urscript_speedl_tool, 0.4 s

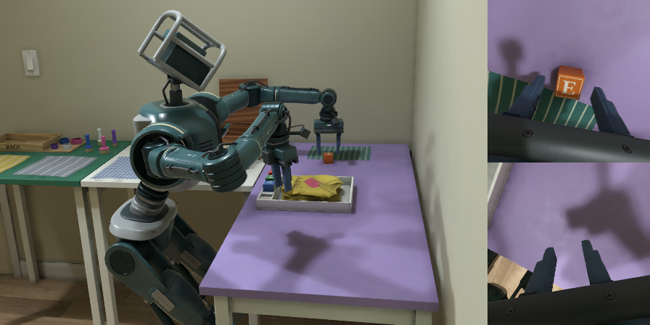R 83 561 1526, 10 99 8, 55 1 -84, 35. L 299 665 2174, 0 100 1, -100 0 6, 62. Base. Camera 1497, -1 31 95, 100 5 0

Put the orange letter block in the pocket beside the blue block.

speedl(in_tool([0.000, 0.000, 0.000, 0.00, 0.00, 0.00]), a=5) # right
rq_move(174) # right
speedl(in_tool([0.000, -0.001, 0.042, 0.00, 0.00, 0.00]), a=5) # left
rq_move(111) # left
set_base([0.000, 0.000, 0.000])
